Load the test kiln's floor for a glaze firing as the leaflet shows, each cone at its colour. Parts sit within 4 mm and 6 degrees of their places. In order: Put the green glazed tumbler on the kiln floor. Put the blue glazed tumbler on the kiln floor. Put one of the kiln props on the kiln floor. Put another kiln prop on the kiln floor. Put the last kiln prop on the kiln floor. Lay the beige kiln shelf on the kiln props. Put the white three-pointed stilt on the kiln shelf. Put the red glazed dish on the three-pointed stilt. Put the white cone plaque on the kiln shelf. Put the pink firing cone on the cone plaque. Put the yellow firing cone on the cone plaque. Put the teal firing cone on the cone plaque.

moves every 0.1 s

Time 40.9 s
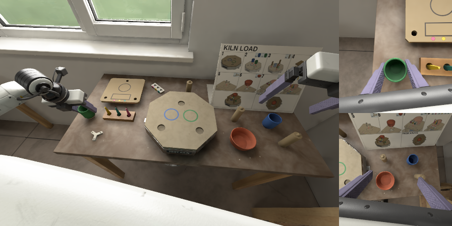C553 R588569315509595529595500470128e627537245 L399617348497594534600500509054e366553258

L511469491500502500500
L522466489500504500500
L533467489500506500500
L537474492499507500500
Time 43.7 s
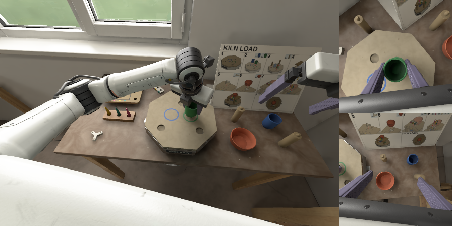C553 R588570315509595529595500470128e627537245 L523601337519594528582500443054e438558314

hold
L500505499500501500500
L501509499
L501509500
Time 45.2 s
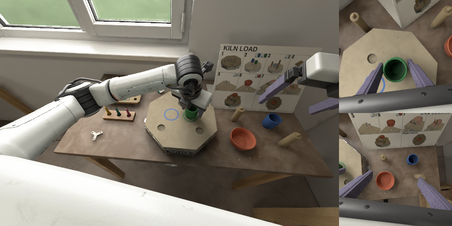C553 R588570315509595529595500470128e627537245 L523605337520594528582500442068e437560313

R507508503e504496492 L498493498
R514516506500501500492e504497490 L498487497
R521522510501503500500e504503488 L497484495
R526529513501503500464 L495482494
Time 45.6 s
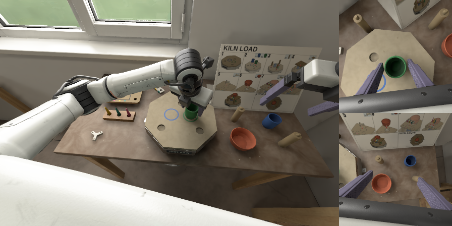C553 R594576317510595529595500468128e628537241 L522600335520594528582500442068e437558314

R529534514502504499500 L495479494
R530537515502505499460 L489478496500499500500
R529538516502504499470 L478480498499498500500e483486504
R526536516502504499500 L467481502499495500500e471480504
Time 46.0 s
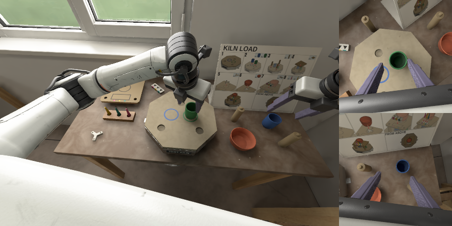C553 R606592324512595530592500462081e629542237 L516590333520594528583500444068e433554315

R522535514501504500500 L457482505499491501500e463473503
R515530511501502500500 L452483506499489501500e459477498
R509522508501501499500 L451485506499488501500e458479494
R503512505 L451487507499487501500e459482491
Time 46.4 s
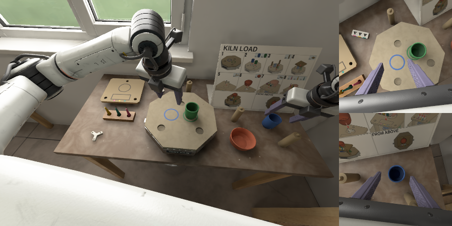C553 R614605329514594530591500458081e628546237 L496583336515594530590500457068e415543314

R501505502 L450488508499487501500e463487488
L450488508499488501500
L450488508499488500500
L450489508499488500500
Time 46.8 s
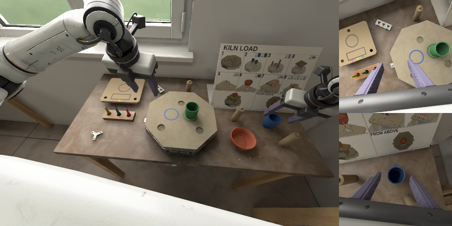C553 R614606330514594531591500458081e628546237 L474577340509594532597499475068e398539308

L450490508499488501500
L450490509499487501500
L450490509499487501500
L452491508499489501500
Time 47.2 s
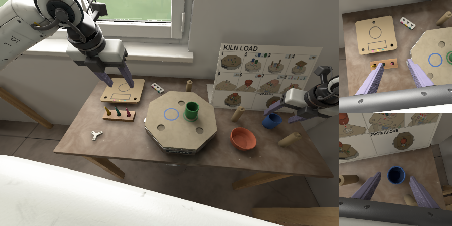C553 R614606330514594531591500458081e628546237 L451572343502595531600499495068e384536298

L456492508499492501500
L464494507499495501500
L475496504500497500500
L485497503
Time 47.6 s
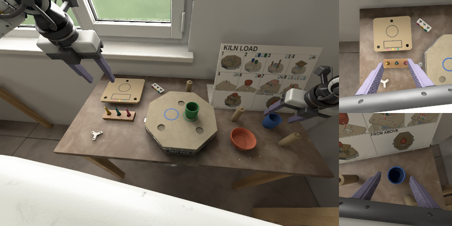C553 R614606330514594531591500458081e628546237 L436569346500595530600499503068e377534289

hold
hold
hold
hold
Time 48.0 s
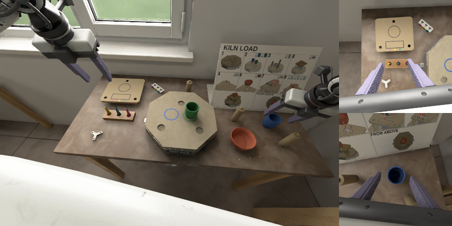C553 R614606330514594531591500458081e628546237 L434569347499595531600500504068e376534288

R502508501
R504516502
R505524505 L500500500
R505527508
